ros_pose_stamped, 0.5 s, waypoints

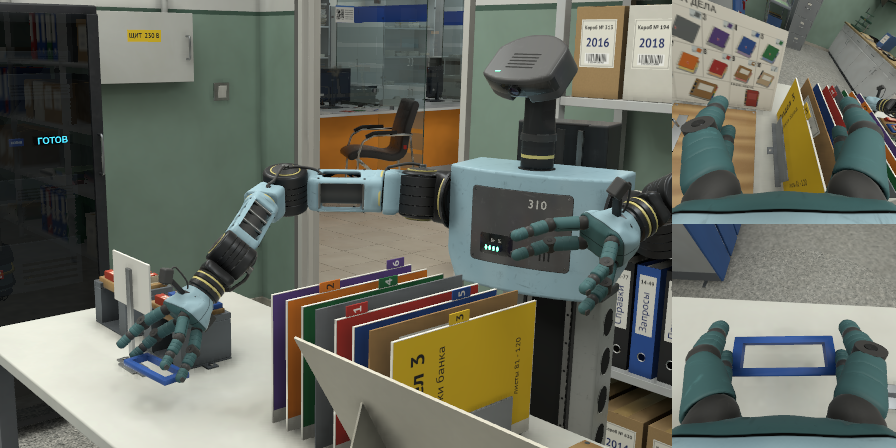R 661 -395 82, 74 -14 -65, -18 -98 0, 112, tips 19 -65 131, 19 65 131, -19 69 130, -19 -69 130. L 495 211 297, 80 -46 -38, -34 -88 33, 112, tips 19 66 131, 19 -66 131, -19 -66 131, -19 66 131. Base. Camera 1568 619 596, -80 -57 -21, -58 81 1
right_pose: {position: {x: 0.6607, y: -0.3953, z: 0.0824}, orientation: {x: 0.906, y: -0.084, z: 0.414, w: 0.037}}
right_gripper: {position: 0.1117}
right_thumb: {thumb_x: 0.0186, thumb_y: -0.0655, thumb_z: 0.1315}
right_index: {index_x: 0.0186, index_y: 0.0652, index_z: 0.1310}
right_middle: {middle_x: -0.0186, middle_y: 0.0685, middle_z: 0.1300}
right_ring: {ring_x: -0.0186, ring_y: -0.0692, ring_z: 0.1298}
left_pose: {position: {x: 0.4949, y: 0.2112, z: 0.2971}, orientation: {x: 0.827, y: -0.063, z: 0.504, w: 0.239}}
left_gripper: {position: 0.1117}
left_thumb: {thumb_x: 0.0186, thumb_y: 0.0661, thumb_z: 0.1310}
left_index: {index_x: 0.0186, index_y: -0.0661, index_z: 0.1310}
left_middle: {middle_x: -0.0186, middle_y: -0.0661, middle_z: 0.1310}
left_ring: {ring_x: -0.0186, ring_y: 0.0662, ring_z: 0.1310}
base: {forward: 0.0000, left: 0.0000, turn_left: 0.000}

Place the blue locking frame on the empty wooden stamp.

right_pose: {position: {x: 0.6610, y: -0.3949, z: 0.1065}, orientation: {x: 0.906, y: -0.085, z: 0.413, w: 0.035}}
right_gripper: {position: 0.1116}
right_thumb: {thumb_x: 0.0186, thumb_y: -0.0657, thumb_z: 0.1314}
right_index: {index_x: 0.0186, index_y: 0.0656, index_z: 0.1309}
right_middle: {middle_x: -0.0186, middle_y: 0.0495, middle_z: 0.1360}
right_ring: {ring_x: -0.0186, ring_y: -0.0479, ring_z: 0.1360}
left_pose: {position: {x: 0.4947, y: 0.2113, z: 0.2972}, orientation: {x: 0.827, y: -0.063, z: 0.505, w: 0.239}}
